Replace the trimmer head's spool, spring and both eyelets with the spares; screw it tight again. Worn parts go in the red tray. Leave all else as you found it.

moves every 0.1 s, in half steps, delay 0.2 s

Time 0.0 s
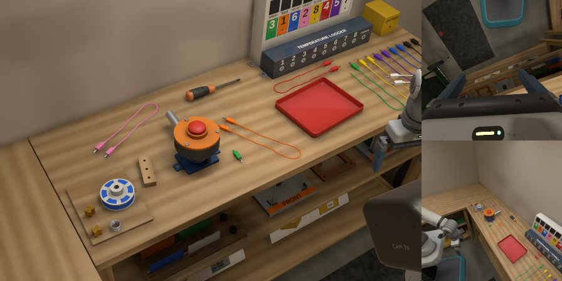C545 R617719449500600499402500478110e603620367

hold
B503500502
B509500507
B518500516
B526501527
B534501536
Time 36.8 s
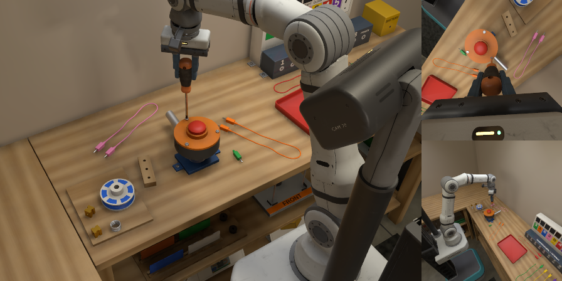C545 R493702505500600500400500493031e553626437

R502506504500380500500
R502506504501380498500
R501506503502378501500
R501506503502378501500
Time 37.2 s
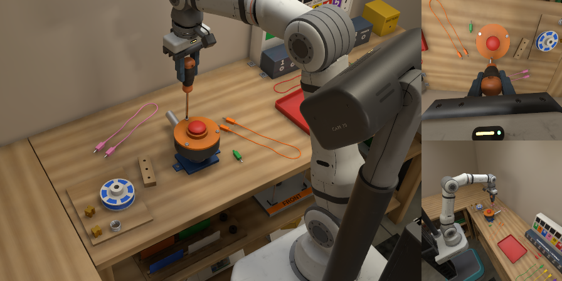C545 R493702506500600500450500413031e553626438

R499506504500380500500
R498506506500380500500
R498506503500380500500
R498506503500378500500
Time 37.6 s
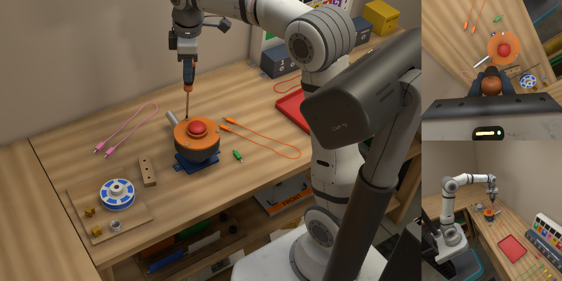C545 R493702506500600500523500403031e553626438

R498506503500378500500
R498506503500382500500
R496506502500394500500
R497506501501434498500
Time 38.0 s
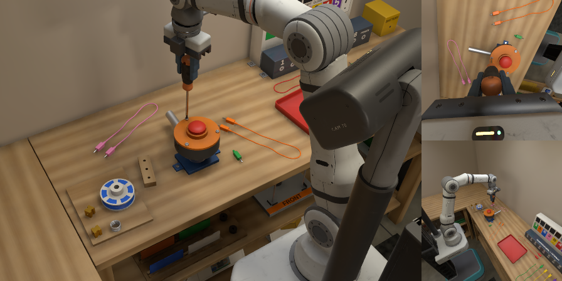C545 R493702507500600500594500465031e553626438

R499506502500474500500
hold
R500506500500498500500
R500504500
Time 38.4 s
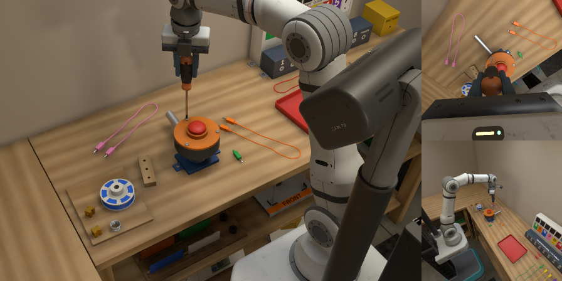C545 R493702507500600500600500493031e552626439

R500494500
R500482500500506500500
R501478498500546500500
R499484494500588500500
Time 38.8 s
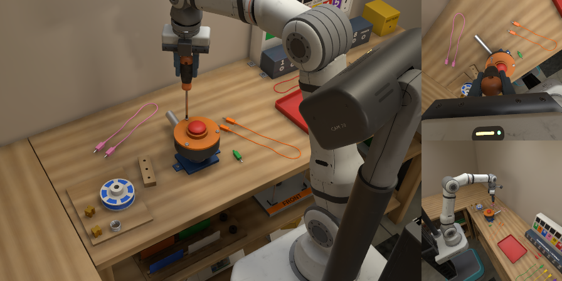C545 R493701507500600500600500493031e553626438

R496488492500608500500
R491488489500612500500
R489492483499612502500
R487496480499612502500
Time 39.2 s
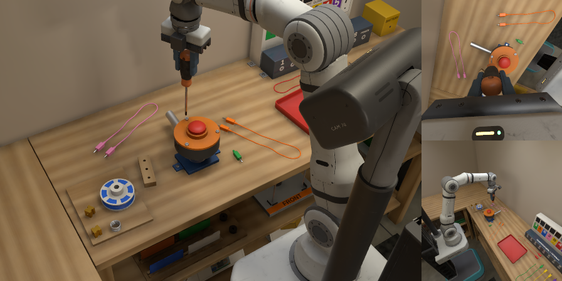C545 R492698506500600500576500435031e553626437

R487498477500614500500
R484498473500614500500
R487498470499614502500
R490500467499614502500
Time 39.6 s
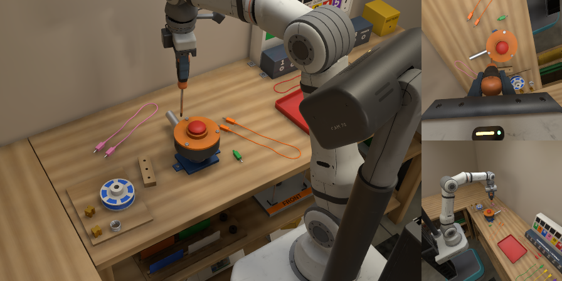C545 R489697501500600500494500400031e553625435

R494500465499612502500
R496498466500612500500
R500498467500614500500
R503500471499614502500
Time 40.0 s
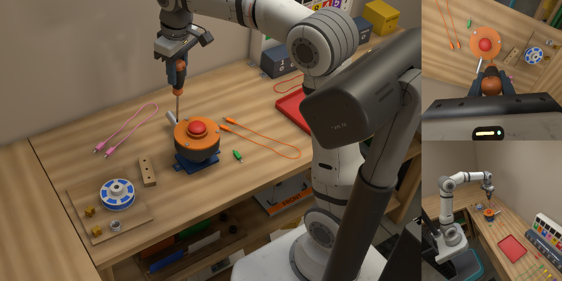C545 R487697495500600500429500429031e554624431

R506500473499614502500
R508500477499614502500
R509504479499612502500
R510506485500612500500
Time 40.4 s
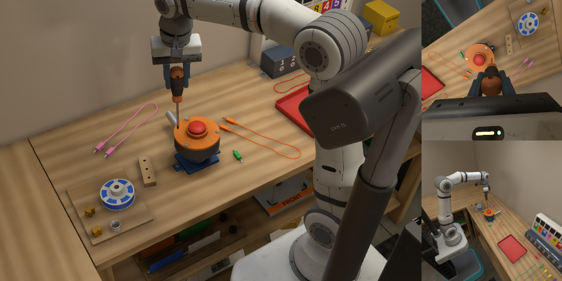C545 R488697489500600500400500505031e557623428

R511506488498614499500
R508506491499614502500
R507506497499614502500
R506506499500606500500
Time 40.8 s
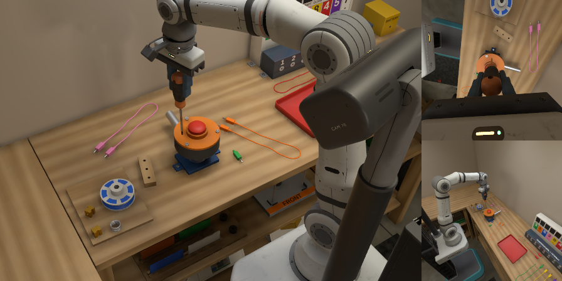C545 R490699486500600500437500577031e559622426

R502504501500566500500
R500500500500524500500
hold
hold
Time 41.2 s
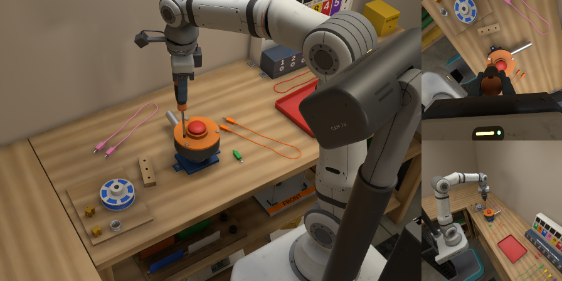C545 R491700485500600500492500600031e559622426

R505504489
R510510481500502500500
R511510483
R504508493
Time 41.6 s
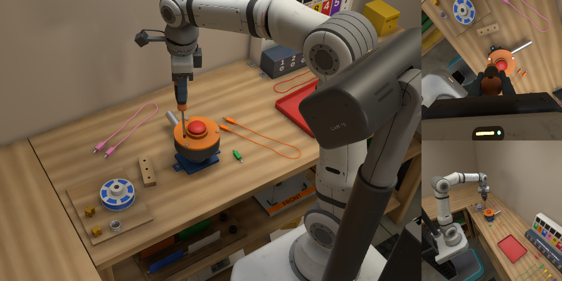C545 R491700484500600500492500600031e561622424

R500510500
R500510500500492500500
R501508498500456500500
R499504497500414500500
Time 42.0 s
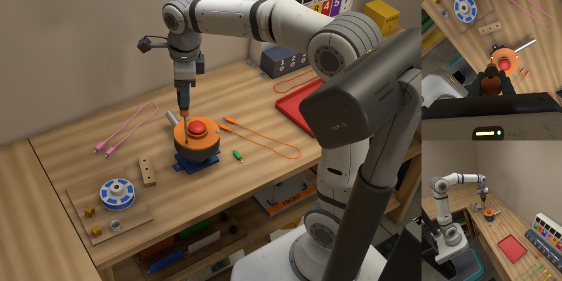C545 R492703483500600500493500600031e561622424

R499504497500390500500
R502504497500384500500
R502502497500382500500
R502502497500380500500
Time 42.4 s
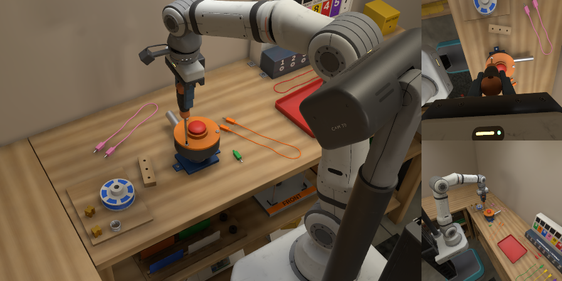C545 R493703482500600500436500577031e561621424

R504502498500380500500
R504502498500382500500
R504502501500382500500
R503502502498382499500
